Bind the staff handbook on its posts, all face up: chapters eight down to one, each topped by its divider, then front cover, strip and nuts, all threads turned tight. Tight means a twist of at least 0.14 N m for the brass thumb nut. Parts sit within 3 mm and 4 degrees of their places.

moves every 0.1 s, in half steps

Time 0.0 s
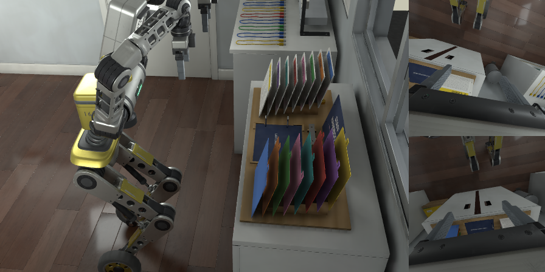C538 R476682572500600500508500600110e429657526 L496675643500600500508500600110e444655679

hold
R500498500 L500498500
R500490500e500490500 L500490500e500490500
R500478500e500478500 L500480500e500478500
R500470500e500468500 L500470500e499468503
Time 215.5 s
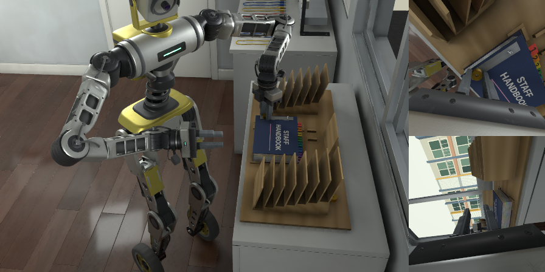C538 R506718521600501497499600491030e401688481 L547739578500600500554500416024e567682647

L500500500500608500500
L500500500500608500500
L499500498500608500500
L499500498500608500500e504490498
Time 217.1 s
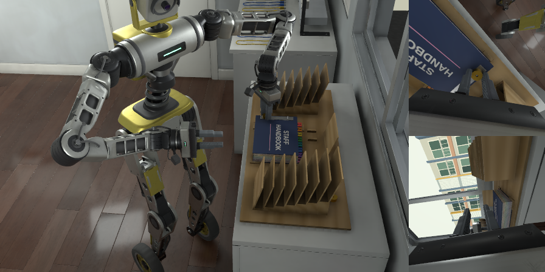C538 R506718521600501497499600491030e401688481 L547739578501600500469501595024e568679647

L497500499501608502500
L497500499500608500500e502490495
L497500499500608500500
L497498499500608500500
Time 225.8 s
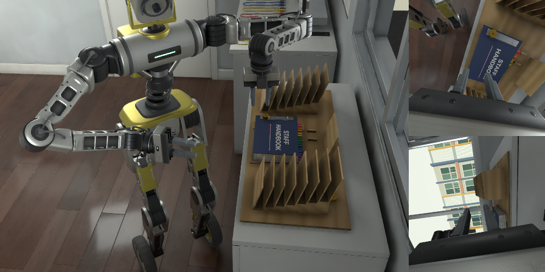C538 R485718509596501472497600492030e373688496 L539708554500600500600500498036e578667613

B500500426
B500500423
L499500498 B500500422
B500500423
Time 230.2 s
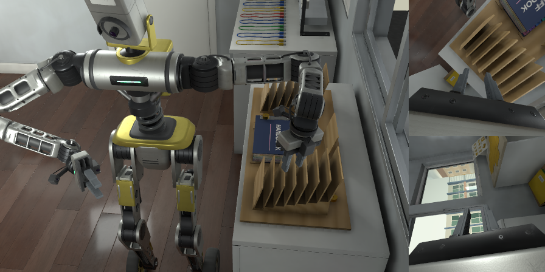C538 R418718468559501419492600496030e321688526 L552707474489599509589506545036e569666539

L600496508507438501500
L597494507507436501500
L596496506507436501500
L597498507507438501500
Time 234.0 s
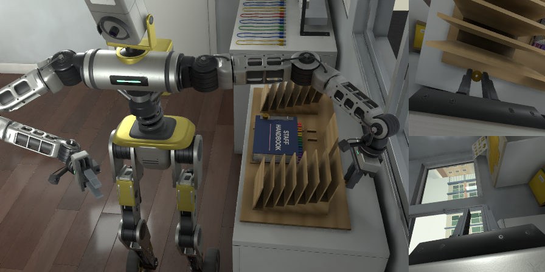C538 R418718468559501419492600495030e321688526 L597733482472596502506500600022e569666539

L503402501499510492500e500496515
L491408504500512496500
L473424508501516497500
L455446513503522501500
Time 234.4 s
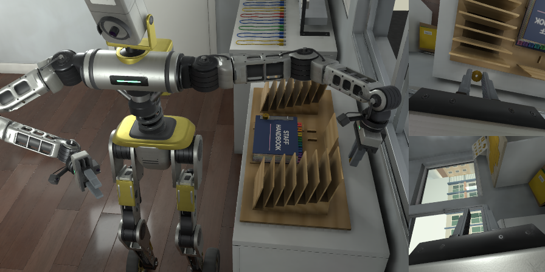C538 R418718468559501419492600495030e321688526 L596710483480598503516500599022e569665542

L436472518502528505500e495484533
L420492522503532507500e494470540
L407504526504534509500e492466541
L398514527502536510500e492476536
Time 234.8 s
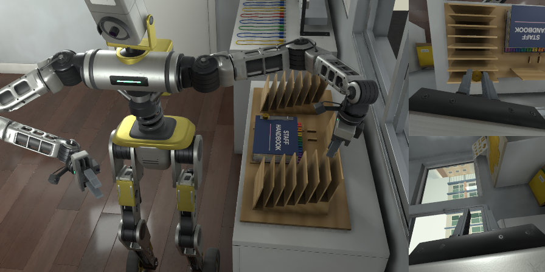C538 R417718468559501419492600495030e321688526 L579707488478597511538499592022e568660550

L397518528504538509500
L400518527505536511500
L419516520504528509500
L446512515503520507500
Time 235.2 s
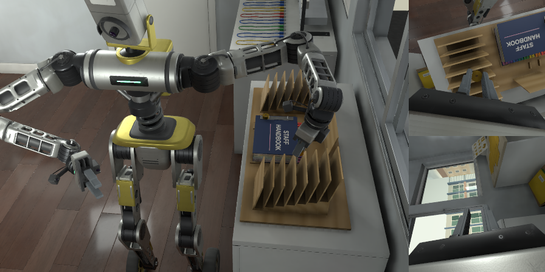C538 R417718468559501419492600496030e321688526 L559710494476595519561499579022e567658555

L471506508
L490502502499502503500
hold
hold
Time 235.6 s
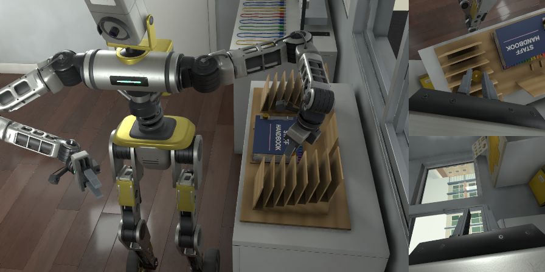C538 R418718468559501419492600495030e321688526 L555711495475595521564500577022e567658556

B499500503
B499500512
B500500525
L501500502 B500500538
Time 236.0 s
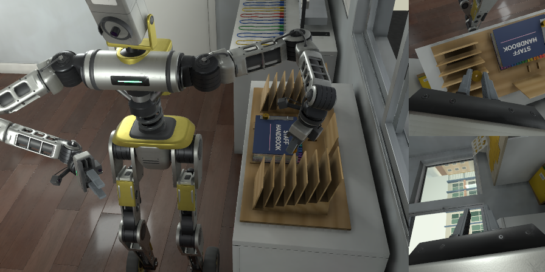C538 R421718467562501421493600495030e322688521 L557711500474595520561500579022e567658561

R502500499 B500500549
L501500502 B500500559
B500500566
R502500499 L503500501 B500500571
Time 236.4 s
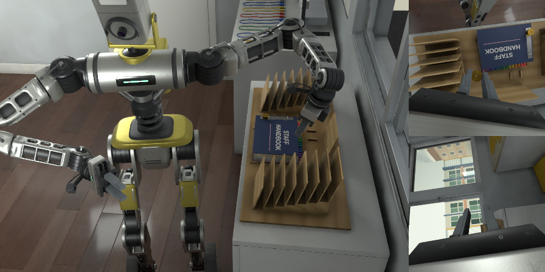C538 R435718465573501432493600494030e331688501 L565711518472595515549500587022e565658583

B500500573
B500500573
B500500571
B500500566
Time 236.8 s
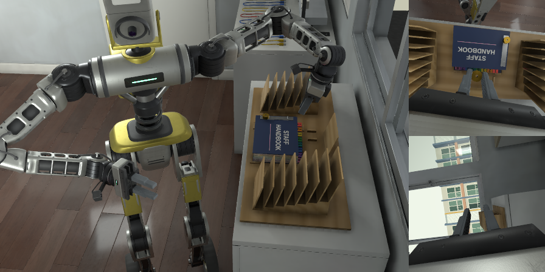C538 R460718466588501452495600493030e347689477 L572711550469595508525500597022e557658610

B500500558
B500500549
L499498498 B500500538
R497500499 B500500526
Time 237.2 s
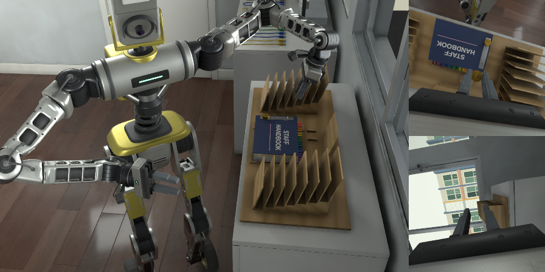C538 R474718470594501466496600492030e362689463 L572711571468595503510501600022e547658627

L499500498 B500500513
R497500499 L498500496
hold
hold
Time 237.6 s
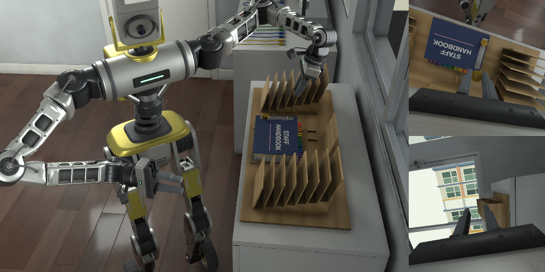C538 R476718471595501469496600492030e363688462 L572711573468595502507500600022e546658629

hold
L500504500
L498524501502504504500
L499548503501508508500
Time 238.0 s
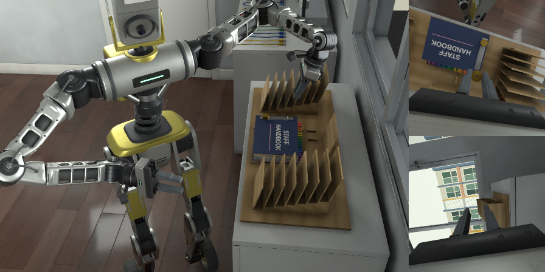C538 R476718471595501469496600492030e363688462 L572715573466594503510500600022e547658629

L498574505501512513500
L497590508501516513500
L498578505502514510500
L499554503501510508500
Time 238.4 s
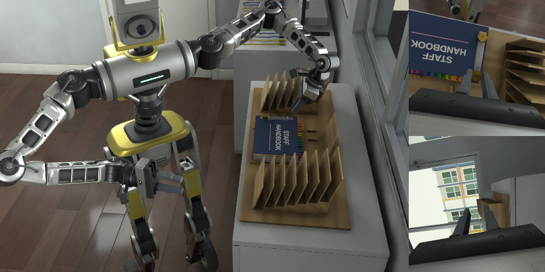C538 R476718471595501469496600492030e363688462 L571732574458590509520500598022e552659624

L499528503
hold
hold
hold
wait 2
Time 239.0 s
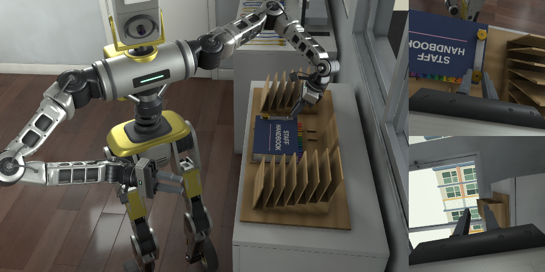C538 R476718471595501469496600492030e363688462 L571734575457590509521500598022e553660623

L490500502499500498500
L479502503498500496500
L476504504500500496500
L478504505
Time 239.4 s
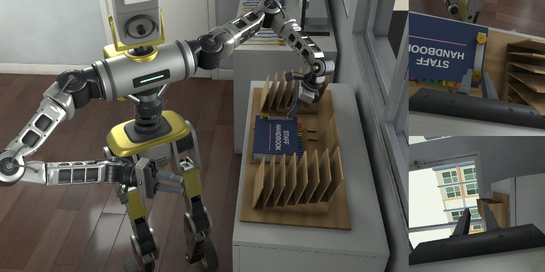C538 R476718471595501469496600492030e363688462 L568734575459591509521500598022e551658625

L486504504499500498500
L495504502
L500504500
L500506500
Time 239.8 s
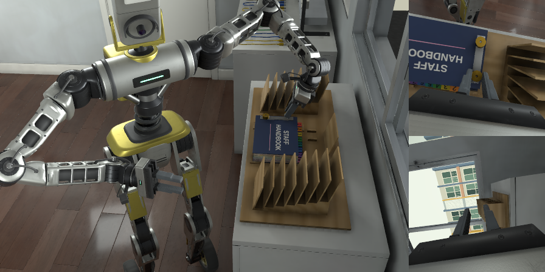C538 R476718471595501469496600492030e363688462 L566735576460591508521500598022e550658626

L500508500
L500508500
L500508500
L500508500
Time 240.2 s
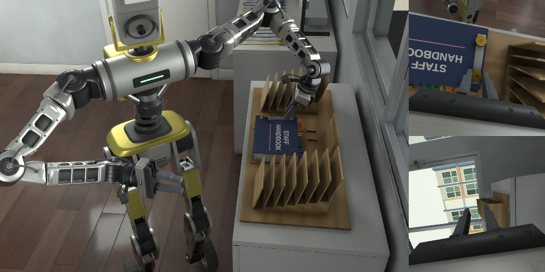C538 R476718471595501469496600492030e363688462 L566737576460591508521500598022e550658626

L500506500
Le499508503
hold
hold
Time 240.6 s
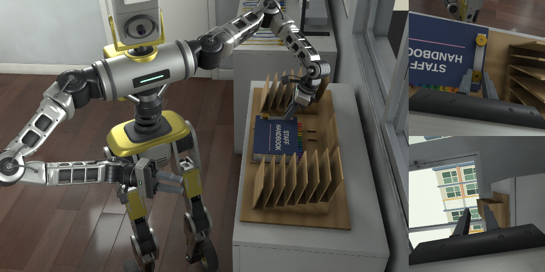C538 R476718471595501469496600492030e363688462 L566738576460591508521500598022e550659626

L500504500500500500510
L500504500500500500509
hold
L500498500
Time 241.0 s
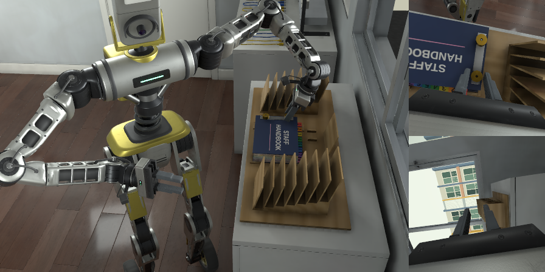C538 R476718471595501469496600492030e363688462 L566738576460591509521500598031e550659626

L500498500500492500500
L500498500500456496500
L500498500500418491500
L500498500500402491500
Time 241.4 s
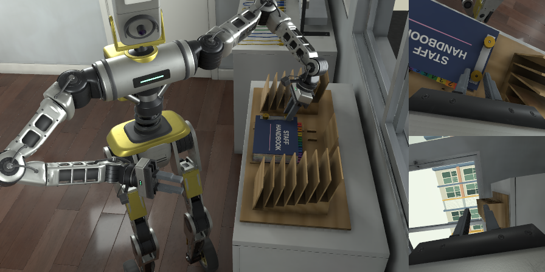C538 R476718471595501469496600492030e363688462 L566738576463593496488500599031e546657630

L501500497503398492500e445482539
L501502497506398493500
L502500499506398493500
L501500502507398495500e457468517
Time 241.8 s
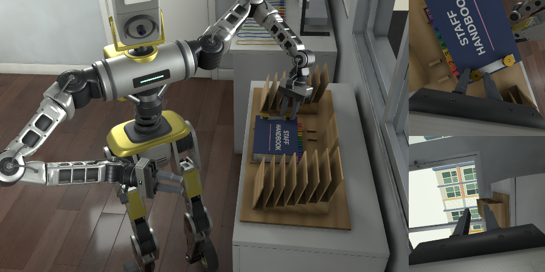C538 R476718471595501469496600492030e363688462 L566738575477595477428499569031e535651636

L500500500507398497500
L502502499508402499500e481460497
L502500499508406499500
L502500499509410500500e511444471
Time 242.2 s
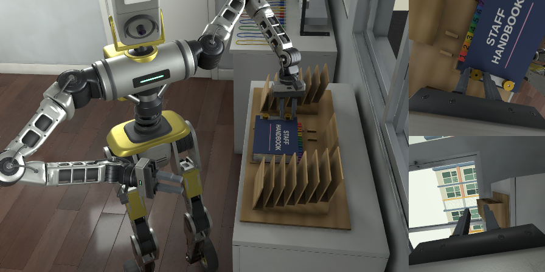C538 R476718471595501469496600492030e363688462 L566738575500597474400500500031e530643636

L500500500508414503500
L500502500506416504500
L500502500506414504500
L500502500505410507500e514512498
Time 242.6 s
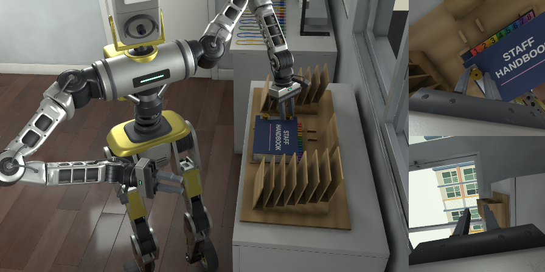C538 R476718471595501469496600492030e363688462 L566738575513598486426500433031e534636630

L501502502503404507500
L501500502503398507500
L500500500504398509500
L500502500502398510500
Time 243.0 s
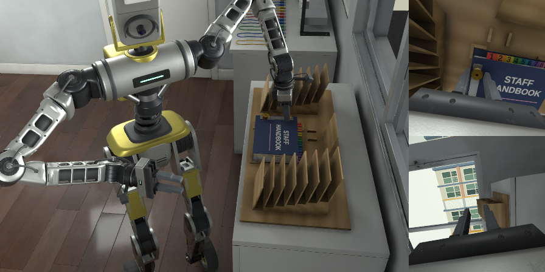C538 R476718471595501469496600492030e363688462 L566738575513599499491500400031e538640630

L501502502498396510500
L500500500497396508500e510520502
L500500500494398507500
L498502501494398507500
